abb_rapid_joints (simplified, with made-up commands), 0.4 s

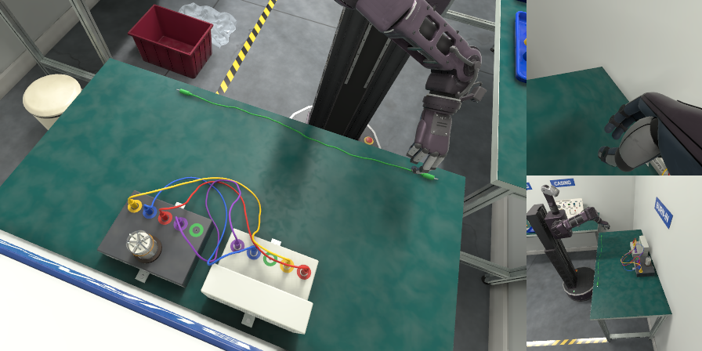R joints 111 6 -118 112 55 -72 109, 484 72 157, 14 -6 -99, 99 11 13, 17, tips 13 25 104, 20 54 105, 5 54 105, -8 34 55, -18 33 50. Torso joints 639. Base. Camera 876 -210 713, -44 -5 -90, -23 97 6
MoveAbsJ [110.6,6.5,-117.6,111.5,54.8,-72.4,109.4], v10, fine, tool0;
g_MoveTo 17.0;
Set_thumb [12.7,24.6,104.3];
Set_index [19.6,54.3,105.4];
Set_middle [5.3,54.2,104.9];
Set_ring [-8.0,34.2,55.4];
Set_little [-17.5,33.2,50.3];
Set_torso [638.8];
Set_base [0.0,0.0,0.0];

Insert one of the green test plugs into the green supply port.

MoveAbsJ [97.8,-2.9,-114.7,108.2,53.5,-79.2,126.2], v300, fine, tool0;
g_MoveTo 17.4;
Set_thumb [12.5,24.5,104.5];
Set_little [-17.3,33.2,50.4];
